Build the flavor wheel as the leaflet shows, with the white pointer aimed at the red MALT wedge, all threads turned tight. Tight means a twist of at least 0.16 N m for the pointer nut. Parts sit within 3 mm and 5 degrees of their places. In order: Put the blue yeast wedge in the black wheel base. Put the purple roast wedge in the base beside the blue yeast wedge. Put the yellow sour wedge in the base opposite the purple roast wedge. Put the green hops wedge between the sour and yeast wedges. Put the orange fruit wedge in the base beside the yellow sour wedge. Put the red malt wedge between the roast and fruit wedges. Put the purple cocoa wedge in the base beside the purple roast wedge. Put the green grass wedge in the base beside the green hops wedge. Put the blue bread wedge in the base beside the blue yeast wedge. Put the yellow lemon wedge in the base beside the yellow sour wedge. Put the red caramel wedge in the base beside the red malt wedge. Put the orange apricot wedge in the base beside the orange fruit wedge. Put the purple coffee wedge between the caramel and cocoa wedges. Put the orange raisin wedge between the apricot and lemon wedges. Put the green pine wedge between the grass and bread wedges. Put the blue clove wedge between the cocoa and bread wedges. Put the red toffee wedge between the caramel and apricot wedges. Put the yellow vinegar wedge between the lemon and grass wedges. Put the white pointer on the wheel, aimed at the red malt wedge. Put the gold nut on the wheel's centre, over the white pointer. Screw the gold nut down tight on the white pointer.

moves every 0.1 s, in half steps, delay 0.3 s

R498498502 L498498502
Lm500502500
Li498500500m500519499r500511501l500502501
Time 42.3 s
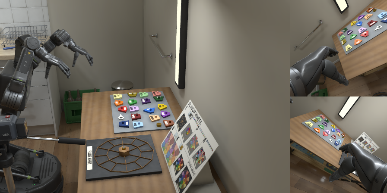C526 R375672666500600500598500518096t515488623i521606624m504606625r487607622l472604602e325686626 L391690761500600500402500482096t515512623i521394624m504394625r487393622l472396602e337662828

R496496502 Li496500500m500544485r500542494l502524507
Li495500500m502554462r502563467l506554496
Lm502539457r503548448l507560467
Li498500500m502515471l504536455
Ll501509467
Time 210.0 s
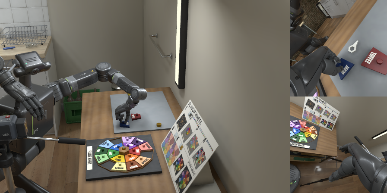C526 R384656529499600501596501473096t515488623i521606624m504606625r487607622l472604602e332658482 L463745668500600500596500473003t515467625i516442627m506456574r490460566l479461560e433683709

Lm500500497r500500497l501499497
Lm500500497r500500497
L498490500m500500497r500500497l501499498
L498476500m500500497r500500497l500500498
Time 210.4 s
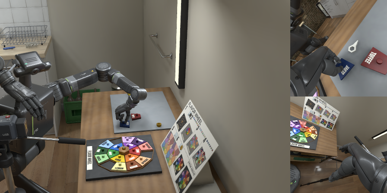C526 R384656529499600501596501473096t515488623i521606624m504606625r487607622l472604602e332658482 L463745668500600500596500473002t515466624i516443626m506456571r490460563l479461557e433683709

L498458496500496500500
L498444490500488500500t502488497m500500497r500499497l500500498e496474498
L495448476500472502500
L495464462500456500500m500500497r500499498l500499498
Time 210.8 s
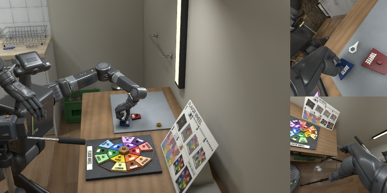C526 R384656529499600501596501473096t515488623i521606624m504606625r487607622l472604602e332658482 L463742668500600500596500473002t515466624i516443626m506456568r490460560l479460554e433682709

L493484448500444500500
L495494444500438500500m500499498r500499499l500499499e498500502
L493496442498434500500e498498504
L493496442498432500500e492496510
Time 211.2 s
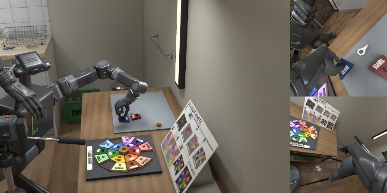C526 R384656529499600501596501473096t515488623i521606624m504606625r487607622l472604602e332658482 L462734662500600500600500495002t515466624i516443626m506456565r490459557l478459552e433678708

L493498442498432500500m500500499r499499499l500499499e490500514
L493498440498432500500e488500516
L493498442500434500500e486498518
L493498442500434500500e486496518
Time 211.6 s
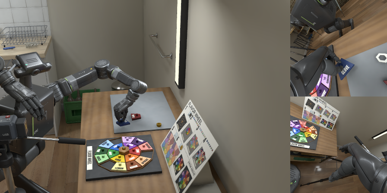C526 R384656529499600501596501473096t515488623i521606624m504606625r487607622l472604602e333658482 L461734651500600500592500538002t515466625i516443626m506455563r490458557l478459551e432678709

L493498442498434498500e484490514
L493498440498434498500
L493498442498434498500
L493498442500434500500
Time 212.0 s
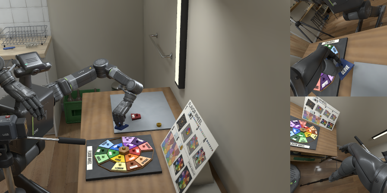C526 R384656529499600501596501473096t515488623i521606624m504606625r487607622l472604602e333658482 L460734639499600501566500575002t515466625i516443626m506455563r489457556l478458551e430678711

L495500442500434498500e490476502
L495504444500436498500e494466492
L493510452498446498500e498470488
L495512466498462498500e502488492
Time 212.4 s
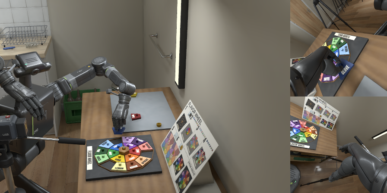C526 R384656529499600501596501473096t515488623i521606624m504606625r487607622l472604602e333658482 L459734627499600500527500596002t515466625i516443626m506455563r489457556l478458551e428675714

L496510480498478498500e504502496
L498506492
L500500498500496500500
hold
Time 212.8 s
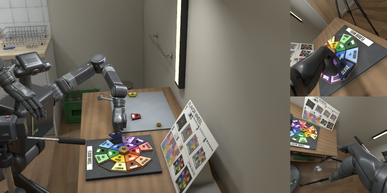C526 R384656529499600501596501473096t515488623i521606624m504606625r487607622l472604602e333658482 L458736618499600500494500600002t515466625i516443626m506455563r489457556l478458551e428671711

hold
L498510502506502502500
L496522502512502504500
L498530500514502506500
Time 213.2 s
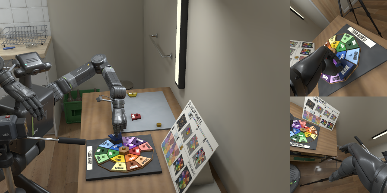C526 R384656529499600501596501473096t515488623i521606624m504606625r487607622l472604602e333658482 L458736618499600500492500600002t515466625i516443626m506455563r489457556l478458551e428671711

L500526498512502504500
L502518494
L502508492498500500500t501491497i501509497
L500506498488500496500t500497499i500503499
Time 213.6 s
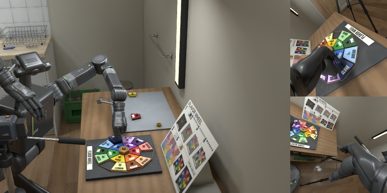C526 R384656529499600501596501473096t515488623i521606624m504606625r487607622l472604602e333658482 L458741618497600507493493599002t515466625i516443626m506455563r489457556l478458551e430670708

L496506506482500492500t500501500i500499500
L496504508486500492500t500501500i500498500
Lt500501500i500498500
Lt500502500i500498500
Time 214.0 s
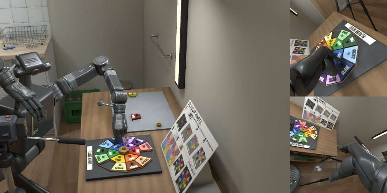C526 R384656529499600501596501473096t515488623i521606624m504606625r487607622l472604602e333658482 L458743617498600504493496600003t515467625i516443626m506455563r489457556l478458551e431671707

Lt500504500i499495500m500500502r500501501l500501501
Lt500502500r500501502l501503503
L498496502i499497500m500501507r500502506l501502505
L498484502t501499500m500503506r500501504l501501503
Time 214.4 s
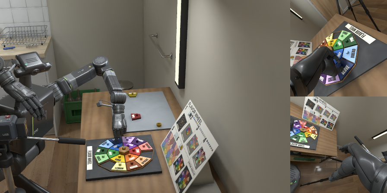C526 R384656529499600501596501473096t515488623i521606624m504606625r487607622l472604602e333658482 L458744618500600500493500600008t515470625i516439626m506455563r489458556l478458551e430674710

L500472506t501502500i500498500m500501506l500500502
L506464522500506500500t500505500i500495500m500500505r500500502l500500503e486494514
L515466546500514500500
L526478581500526500500r500500502
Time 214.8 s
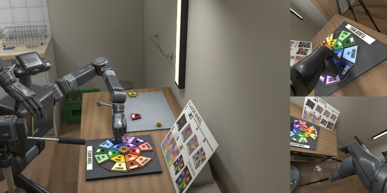C526 R384656529499600501596501473096t515488623i521606624m504606625r487607622l472604602e333658482 L458742618500600500493500600009t515470625i515436626m506457570r490459561l478460555e429673711

L534492611500534502500r500500502l501500502
L541500631500540502500r500500502e471538541
L543500637500542502500r500500502e477522529
L543498637500542500500
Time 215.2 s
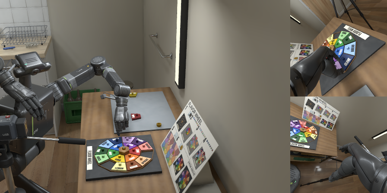C526 R384656529499600501596501473096t515488623i521606624m504606625r487607622l472604602e333658482 L463737632500600500508500600016t515475625i515431626m506457574r490459564l478461558e424678719

L543498635502542500500
L543498637502544500500
L543500635502542500500e518502486
L543500633502542500500
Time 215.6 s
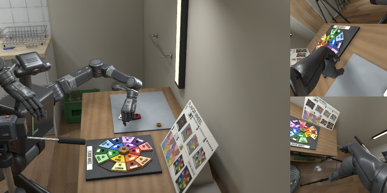C526 R384656529499600501596501473096t515488623i521606624m504606625r487607622l472604602e333658482 L470737655500600499532501595017t515475625i515431626m506457574r490459565l479461559e421682723

L539500617502538500500
L528504587504528500500
L517504554504518500500
L509502526
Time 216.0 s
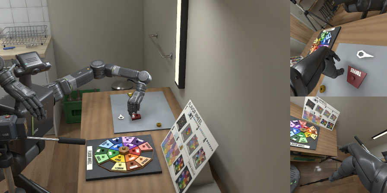C526 R384656529499600501596501473096t515488623i521606624m504606625r487607622l472604602e332658482 L480737684500600498560501580017t515475625i515431626m506457574r490459565l479461559e424684720

hold
L500498500502500500500
hold
Lt500498500i500502500
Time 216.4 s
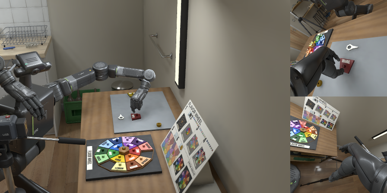C526 R384656529499600501596501473096t515488623i521606624m504606625r487607622l472604602e332658482 L482738691500600499566501575017t515475625i515431626m506457574r490459565l479461559e427685718

L500504500
L500514498i500504500
L500522498t500495500i500507500
L498526498t500495500i500508500
